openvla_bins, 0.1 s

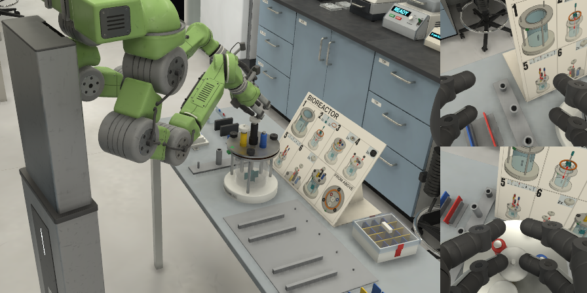R 121 -117 1737, 44 41 80, 73 37 -58, 12, tips 19 -14 146, 18 14 146, -18 12 145, -18 -13 145. L 107 -216 1918, 70 62 34, -1 49 -87, 70, tips 18 43 147, 18 -43 147, -18 -43 147, -18 43 147. Base. Camera 1033, 3 -87 -49

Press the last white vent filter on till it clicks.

128 128 128 128 128 128 26 128 128 128 128 128 128 128 130 129 128 128 128 128 128 128 128 128 128 141 128 128 128 128 128 128 128 128 128 128 128 128 128 128 128
